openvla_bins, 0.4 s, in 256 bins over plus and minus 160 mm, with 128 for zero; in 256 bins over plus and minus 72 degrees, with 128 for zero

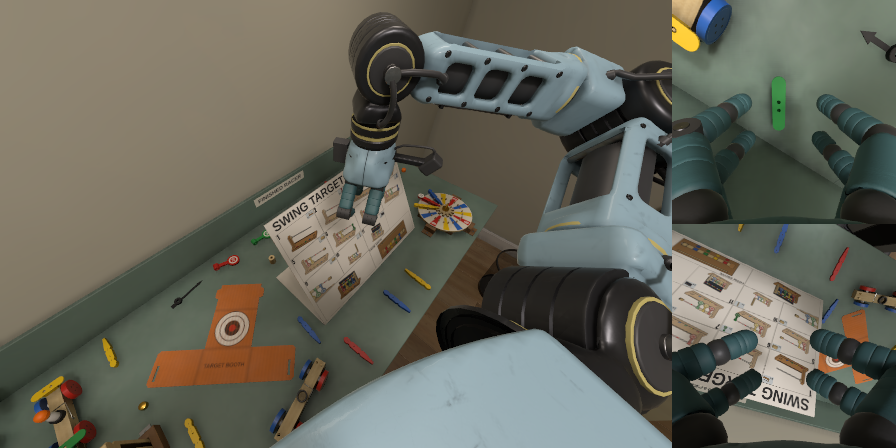R 48 -24 413, 0 64 77, -31 73 -61, 35, tips 19 -26 110, 19 26 110, -19 26 110, -19 -26 110. L -651 374 398, 0 64 77, -6 77 -64, 52, tips 19 34 131, 19 -34 131, -19 -34 131, -19 34 131. Base. Head -32 50. Camera 618, 0 -64 -77

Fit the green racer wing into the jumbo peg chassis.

128 128 128 128 128 128 81 128 128 128 128 128 128 128 128 128 128 128 128 128 128 128 128 128 128 255 128 152 127 128 103 127 128 104 127 128 153 127 128 128 128 128 128
